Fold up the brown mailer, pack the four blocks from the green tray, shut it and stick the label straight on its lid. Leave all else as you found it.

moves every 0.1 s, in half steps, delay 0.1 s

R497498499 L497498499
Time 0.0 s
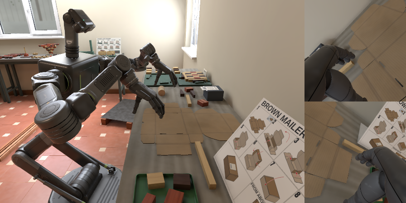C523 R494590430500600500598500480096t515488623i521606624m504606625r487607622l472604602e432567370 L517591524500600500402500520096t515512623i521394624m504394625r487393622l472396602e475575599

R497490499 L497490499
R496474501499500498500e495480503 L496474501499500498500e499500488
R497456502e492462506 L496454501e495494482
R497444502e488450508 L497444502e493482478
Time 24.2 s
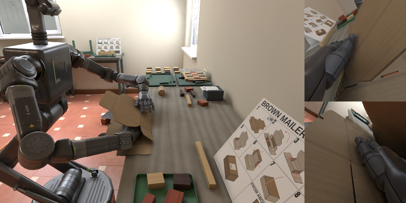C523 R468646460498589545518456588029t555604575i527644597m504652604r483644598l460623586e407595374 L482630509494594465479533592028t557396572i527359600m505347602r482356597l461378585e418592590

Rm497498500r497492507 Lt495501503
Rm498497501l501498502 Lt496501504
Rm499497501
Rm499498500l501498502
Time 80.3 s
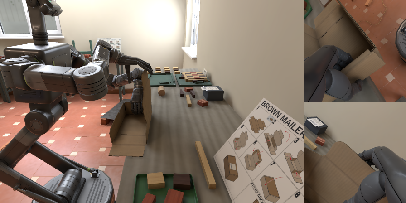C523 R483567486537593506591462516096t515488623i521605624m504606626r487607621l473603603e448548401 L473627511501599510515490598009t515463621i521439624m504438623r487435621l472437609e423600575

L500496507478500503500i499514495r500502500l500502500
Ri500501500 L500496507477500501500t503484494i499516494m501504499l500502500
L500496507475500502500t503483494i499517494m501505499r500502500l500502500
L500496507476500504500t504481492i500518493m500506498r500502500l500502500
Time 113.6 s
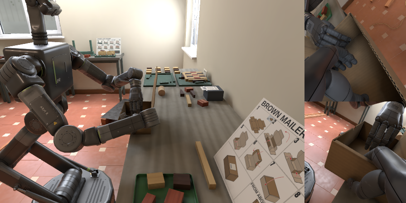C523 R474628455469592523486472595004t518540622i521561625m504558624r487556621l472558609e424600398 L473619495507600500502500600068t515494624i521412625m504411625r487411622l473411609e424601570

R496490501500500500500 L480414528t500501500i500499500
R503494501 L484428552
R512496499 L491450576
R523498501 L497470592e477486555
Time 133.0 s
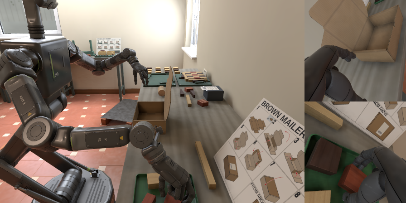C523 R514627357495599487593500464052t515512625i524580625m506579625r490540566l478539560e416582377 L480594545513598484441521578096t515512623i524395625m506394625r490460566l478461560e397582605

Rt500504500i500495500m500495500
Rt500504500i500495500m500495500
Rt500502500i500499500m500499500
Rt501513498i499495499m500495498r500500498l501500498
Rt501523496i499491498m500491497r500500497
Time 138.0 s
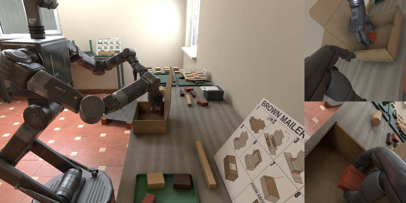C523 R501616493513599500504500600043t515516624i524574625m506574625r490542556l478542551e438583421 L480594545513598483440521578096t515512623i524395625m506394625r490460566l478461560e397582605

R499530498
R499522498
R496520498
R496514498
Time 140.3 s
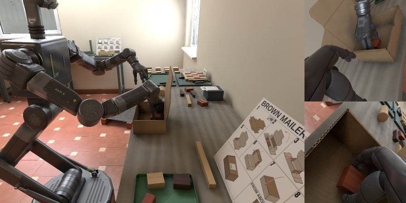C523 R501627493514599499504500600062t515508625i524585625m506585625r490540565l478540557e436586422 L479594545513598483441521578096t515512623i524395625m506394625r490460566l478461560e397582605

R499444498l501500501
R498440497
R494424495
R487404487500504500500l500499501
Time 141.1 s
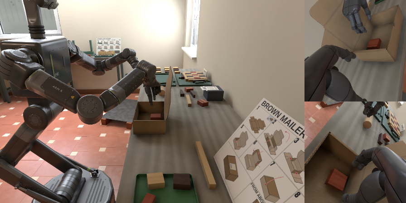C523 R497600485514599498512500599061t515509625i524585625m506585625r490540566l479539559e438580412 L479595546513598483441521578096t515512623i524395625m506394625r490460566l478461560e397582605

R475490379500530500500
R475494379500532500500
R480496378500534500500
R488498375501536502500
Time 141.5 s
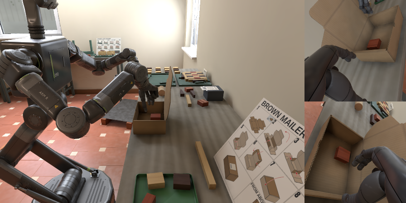C523 R493597460514599495533500594061t515509625i524585625m506585625r490540566l479539559e429583393 L479594545513598483441521578096t515512623i524395625m506394625r490460566l478461560e397582605

R498502376499540503500
R504506378498544501500
R512510378500548500500
R513512377500548500500
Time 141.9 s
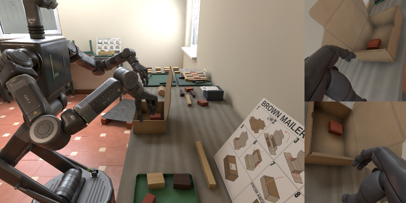C523 R492598434511599492559500581061t515509625i524585625m506585625r490540566l479539559e417582378 L479594545513598483441521578096t515512623i524395625m506394625r490460566l478461560e397582605

R513512377500548500500
R514512379497548499500
R514512379497550499500
R516510378500550500500
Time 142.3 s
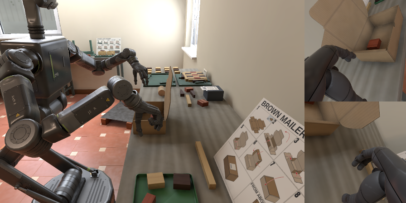C523 R495601409507599489583500556061t515509625i524585625m506585625r490540566l479539559e407580369 L479594545513598483441521578096t515512623i524395625m506394625r490460566l478461560e397582605

R515510376500548500500
R514512379498548501500
R511508406497538499500
R505502453499518498500
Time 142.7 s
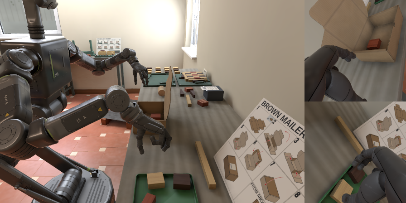C523 R498603386503599487596500527061t515509625i524585625m506585625r490540566l479539559e402578365 L479594545513598483441521578096t515512623i524395625m506394625r490460566l478461560e397582605

hold
hold
hold
hold
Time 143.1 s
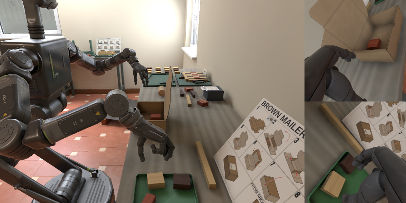C523 R500604377502599487599500515061t515509625i524585625m506585625r490540566l479539559e402578364 L479594545513598484441521578096t515512623i524395625m506394625r490460566l478461560e397582605

hold
R499500503
hold
hold
hold
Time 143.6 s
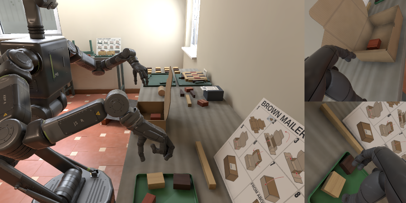C523 R500605377502599486599500515061t515509625i524585625m506585625r490540566l479539559e402578364 L479594545513598484441521578096t515512623i524395625m506394625r490460566l478461560e397582605

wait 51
R496528501500502500500t500495500i500505500m500505500
R493558500t500494500i500506500m500507500
R491574501
R493570500500502500500
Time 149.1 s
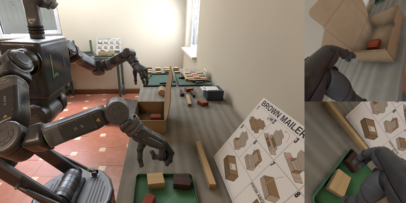C523 R499610377502599486599500514068t515505625i524589625m506589626r490540566l479539559e400580365 L479594545513598483441521578096t515512623i524395625m506394625r490460566l478461560e397582605

R494556499i500501500
R497540499
R500530500
R498528501
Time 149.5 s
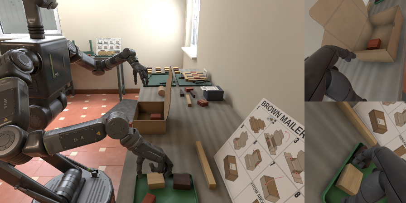C523 R498624377501599486599500513073t515503625i524591625m506591625r490540566l479539559e398584366 L479594545513598484441521578096t515512623i524395625m506394625r490460566l478461560e397582605

R497518499
R497506499
R500498500
hold
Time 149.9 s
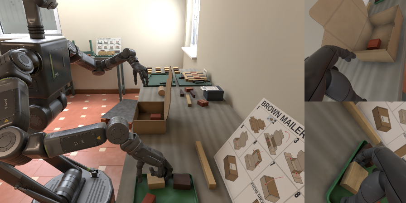C523 R498627377502599486599500513073t515503625i524591625m506591625r490540566l479539559e397585367 L479594545513598484441521578096t515512623i524395625m506394625r490460566l478461560e397582605

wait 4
R500498500t500502500i500497500m500497500
R503498501t500504500i500495500m500495500
R504498502i500494500m500495500
R504498502t500504500i500494500m500495500
R503498501t500504500i500495500m500495500
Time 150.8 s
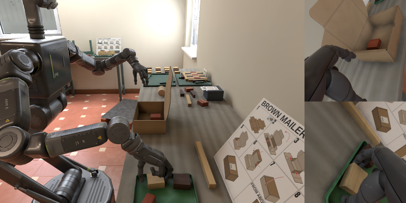C523 R499627377502599486599500513065t515506625i524585625m506587625r490540566l479539559e398585367 L479594545513598484441521578096t515512623i524395625m506394625r490460566l478461560e397582605

R503498501i500495500m500495500
Rt499504500i500495500m500495500
Rt499504500i500495500m500495500
Rt500504500i500495500m500495500
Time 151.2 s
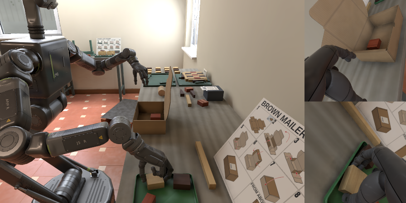C523 R500627377501599486599500513056t515510625i524580625m506581626r490540566l479539559e399585368 L479594545513598484441521578096t515512623i524395625m506394625r490460566l478461560e397582605

Rt500500499i500499500m500499500
Rt501510499i500496500m500496499r500501499l500500499
Rt501521498i499492499m500492498r500500497l501500497
R500498500t502527496i499488498m500488497
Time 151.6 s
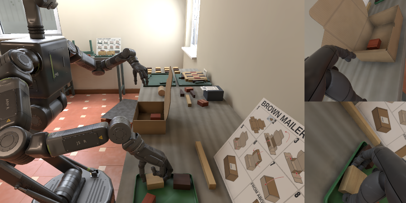C523 R500627377502599486599500513052t515511624i524578625m506579626r490540566l478539559e399585368 L479594545513598484441521578096t515512623i524395625m506394625r490460566l478461560e397582605

R500490500r500500497l501501497
R500470500t502527495i499485497m500485496r500500497l501500497
R498440501r500500497l500500498
R498406504500498500500r500500497l500500498
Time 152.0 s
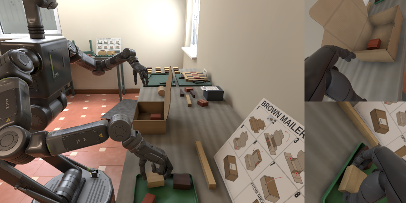C523 R500623377502599486599500513050t515512624i524577625m507578625r490540562l479539555e399585368 L479594545513598484441521578096t515512623i524395625m506394625r490460566l478461560e397582605

R494394523500488500500
R486412561500470500500i498486498r500501497l500501498
R477442593500454500500
R473466613500446500500
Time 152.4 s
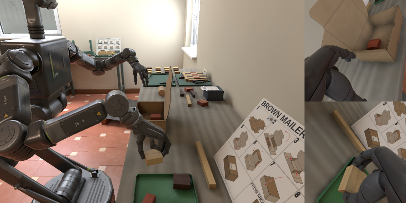C523 R498605385504599487596500527050t515512624i524577625m507578625r490540558l479540553e401579365 L479594545513598484441521578096t515512623i524395625m506394625r490460566l478461560e397582605

R473480620500442500500r500501498l500501499
R472486623501440502500
R473486620501442502500
R473486620500442500500r499501499l500501499
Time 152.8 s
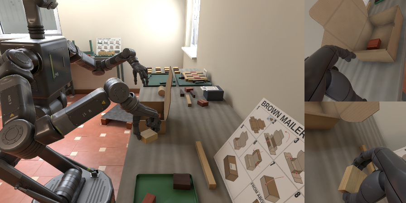C523 R493601407508599488580500560050t515512624i524577625m507578625r490541557l478541552e405580367 L479594545513598484441521578096t515512623i524395625m506394625r490460566l478461560e397582605

R473486620502442499500
R473484620503440501500
R476486621501444502500
R480488620500452500500
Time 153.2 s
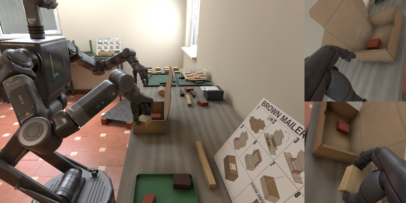C523 R487598435512599494544500590050t515512624i524577625m507578625r490542556l478542551e414582375 L479594545513598484441521578096t515512623i524395625m506394625r490460566l478461560e397582605

R487494623502460499500
R496498622503472501500
R500502621501480502500
R503504621500484500500
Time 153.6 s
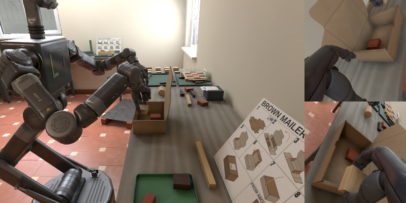C523 R485598461513599497519500598050t515512624i524577625m507578625r490542556l478542551e425583388 L479594545513598484440521578096t515512623i524395625m506394625r490460566l478461560e397582605

R505506620502484499500
R505510620502484499500
R503530604502486499500
R501568569
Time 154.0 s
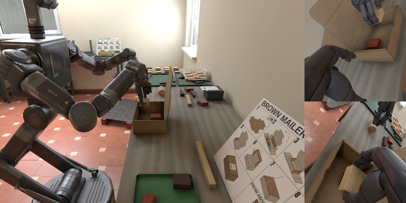C523 R486600487513599499507500600050t515512624i524577625m507578625r490542556l478542551e435583407 L480594545513598483440521578096t515512623i524395625m506394625r490460566l478461560e397582605

R501588533502496499500
R498576508
R497554499
R498546497
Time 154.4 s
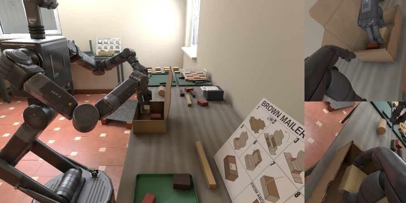C523 R486616494513599500504500600050t515512624i524577625m507578625r490542556l478542551e433588414 L480594545513598483440521578096t515512623i524395625m506394625r490460566l478461560e397582605

R498542497
R499532498499500498500
R499524498
R499520498
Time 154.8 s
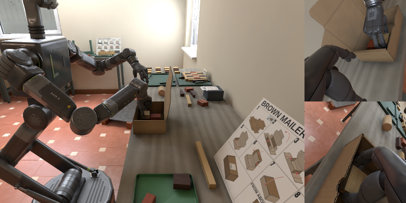C523 R486624494514599499504500600050t515512624i524577625m507578625r490542556l478542551e431591414 L479594545513598483441521578096t515512623i524395625m506394625r490460566l478461560e397582605

R498514497
hold
R499500498
hold
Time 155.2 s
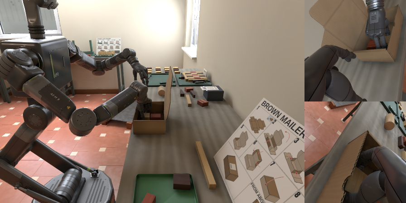C523 R486627494514599499504500600050t515512624i524577625m507578625r490542556l478542551e430592414 L479594545513598483440521578096t515512623i524395625m506394625r490460566l478461560e397582605

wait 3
R498496497
hold
hold
R498498497
hold
hold
